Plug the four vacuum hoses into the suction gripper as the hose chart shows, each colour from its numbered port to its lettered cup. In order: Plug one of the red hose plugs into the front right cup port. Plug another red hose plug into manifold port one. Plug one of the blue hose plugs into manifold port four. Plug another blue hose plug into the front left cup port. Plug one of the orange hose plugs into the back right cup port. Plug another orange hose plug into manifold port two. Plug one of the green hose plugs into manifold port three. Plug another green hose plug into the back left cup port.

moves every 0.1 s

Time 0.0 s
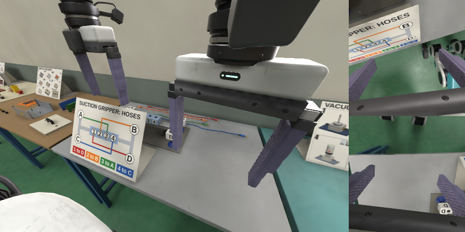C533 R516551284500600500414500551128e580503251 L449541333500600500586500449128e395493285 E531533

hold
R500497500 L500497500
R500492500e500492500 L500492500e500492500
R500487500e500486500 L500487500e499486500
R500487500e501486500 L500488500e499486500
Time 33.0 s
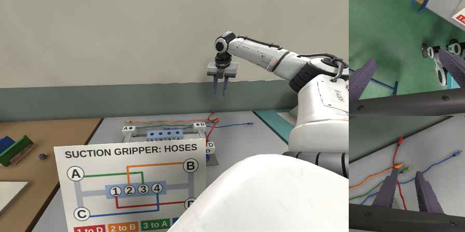C537 R567579404523594527585494448039e593530326 L383539214500600500576500565128e411491147 E459537

R538510539511518498497
R529512530509513498500
R518513519506508498500
R508508509
hold
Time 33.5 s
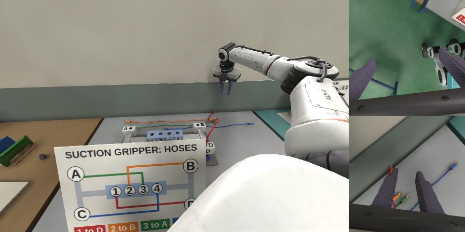C537 R581585418532589532571500430036e590531328 L383539214500600500576500565128e411492147 E459537

hold
hold
hold
hold
R498502501503494499500
R496506502505487498500
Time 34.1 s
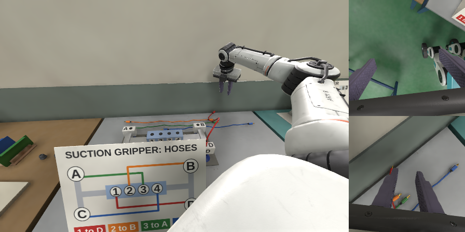C537 R580585418531588535574501433036e592532327 L383539214500600500576500565128e411491147 E459537

R495515502507482497500
R492523503509478496500
R491530502510477496500
R490533502510477496500
R490537502509476496500
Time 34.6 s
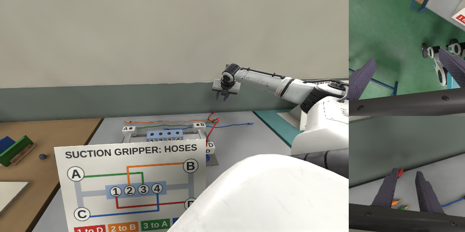C537 R576598419518578560595502468036e605544316 L383539214500600500576500565128e411491147 E459537

R491538501509477497500
R494534500507483498500
R496527500504489499500
R497515500502494500500
R500505500
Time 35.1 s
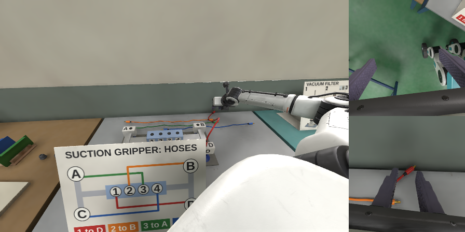C537 R572614420503571571600500496036e610548310 L383539214500600500576500565128e411491147 E459537

R501501500500500500500
hold
R500502502500500500506
R502510509
R504520516
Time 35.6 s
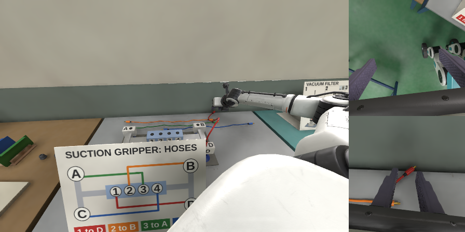C537 R573616421503571571600500496042e608547312 L383539214500600500576500565128e411492148 E459537

R503524520
R503525519
R502523514e482500517 Le500500501
R501520509
R501517505499500499500
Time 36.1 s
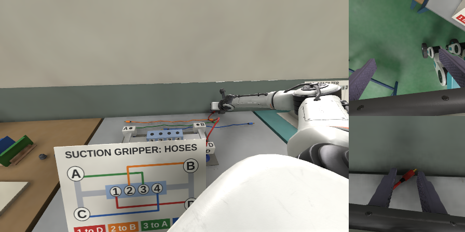C537 R574629430503571571600500496042e599545322 L383539214500600500576500565128e411491147 E459537

R499509504
R499505501
hold
hold
hold
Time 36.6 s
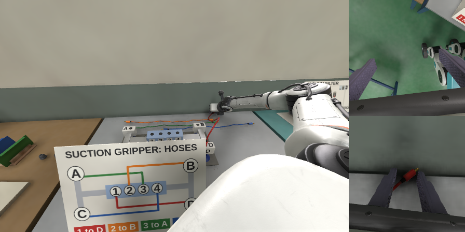C537 R574631431503571571600500496042e597545324 L383539214500600500576500565128e411491148 E459537

R501502500500500500484
hold
hold
hold
hold
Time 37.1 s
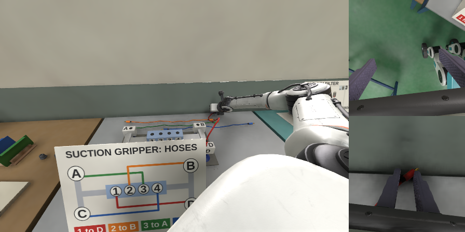C537 R574631431503571571600500496027e597545324 L383539214500600500576500565128e412491148 E459537

R501502500
hold
hold
hold
R501501500500500500493
hold
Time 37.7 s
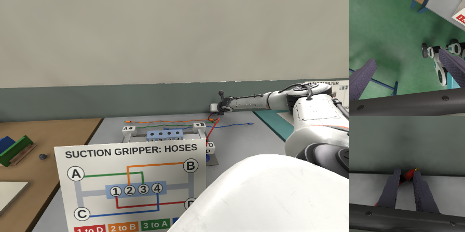C537 R574631431503570571600500496026e597545324 L383539214500600500576500565128e411491148 E459537

hold
R501502500499499500504
hold
R499502502500500500507
R499502502500500500490
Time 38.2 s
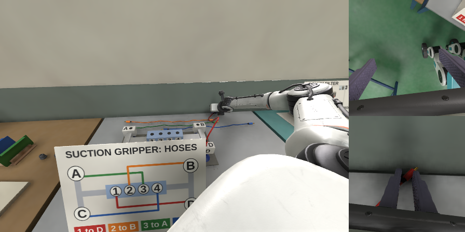C537 R574631431503571571600500496022e597545324 L383539214500600500576500565128e411491148 E459537

R499502501
R500502499
R498502500500499500490
R497502499500498500492
R497502497500498501492
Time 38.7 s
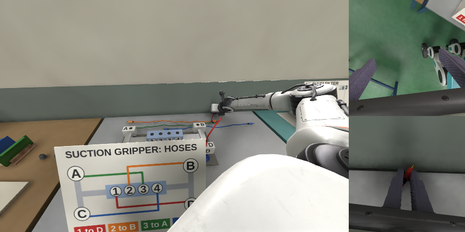C537 R575631429504571571600499495014e599545323 L383539214500600500576500565128e411491148 E459537

R497502496500499501493
R498501495500499500493
R499501495
hold
hold
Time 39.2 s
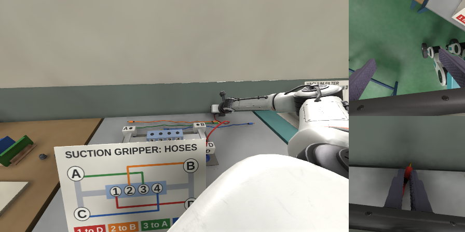C537 R575631427503570571600499496013e600545321 L383539214500600500576500565128e411491148 E459537

hold
hold
hold
hold
R499488494
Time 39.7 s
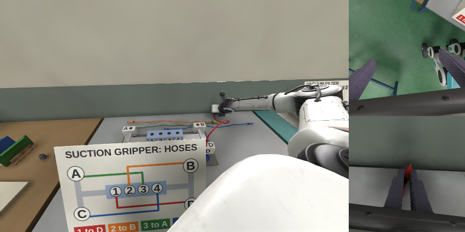C537 R575630427503571571600499496013e600545321 L383539214500600500576500565128e411491147 E459537

R498474488499500500500
R493462484495501501500
R486457482490503501500
R478459481483504500500
R473463479478504501500
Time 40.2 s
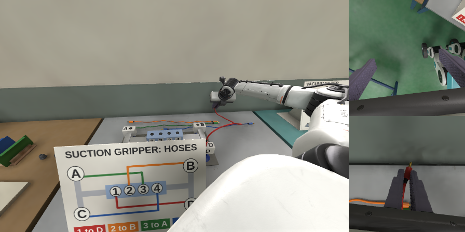C537 R567609417505583556600500492013e605544316 L383539214500600500576500565128e411491148 E459537

R468467477476505502500
R465470475476506502500
R462472474476506503500
R459474472476505504500
R456477469477505504500
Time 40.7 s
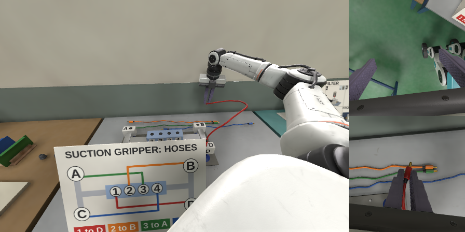C537 R547594402502599514598500482013e589537329 L383539214500600500576500565128e411491147 E459537

R455480468478505504500
R455483467480504505500e465489515
R455486466481504506500e470490510
R455488465482503507500
R454490465483502507500
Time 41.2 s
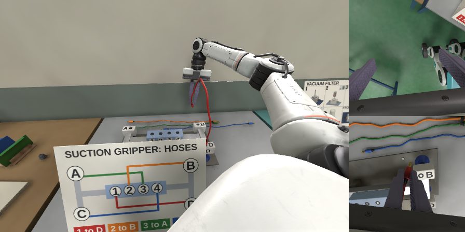C537 R521585383491597477597503475013e571531337 L383539214500600500576500565128e412491148 E459537

R454493466484502507500
R454495466485502508500
R454498466486501508500e486505503
R454500466487500508500e486505503
R454503466487499508500e483509504
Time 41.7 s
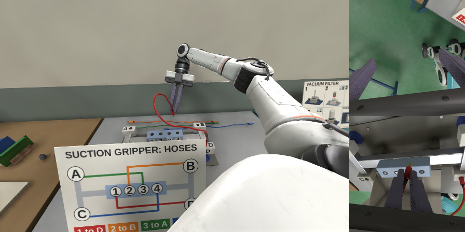C537 R495584364478585452596509472013e560534340 L383539214500600500576500565128e411491147 E459537

R455505467487499509500e485514503
R456508467487499509500e484515503
R459512469488499508500e484516502
R469514476492499505500e487513501
R481514485
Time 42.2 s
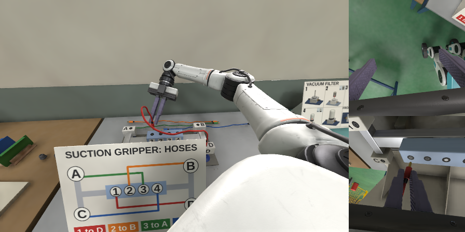C537 R474590348470570436595516472013e551542341 L383539214500600500576500565128e412491147 E459537

R491509493
hold
R500500500
hold
hold
